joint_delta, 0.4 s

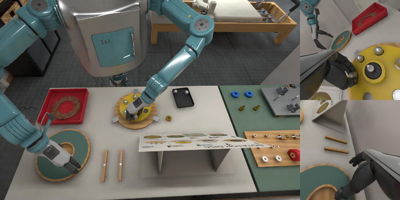R joints 70 61 -76 88 79 -51 -3, 536 -335 88, -9 -5 -99, 87 49 -10, 89, tips 15 -5 124, 21 99 126, 4 99 125. L joints 93 20 -117 93 99 -26 -19, 436 -17 57, 0 0 -100, -11 99 0, 17, tips 15 -30 124, 24 -60 125, 6 -63 125. Torso joints 348. Base. Camera 789 -115 736, -50 25 -83, 40 92 3

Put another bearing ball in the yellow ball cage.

R500500500500500500500500t500500500m500500501 L488500516491521484458485t501490498i499504499m500505498 B500500500
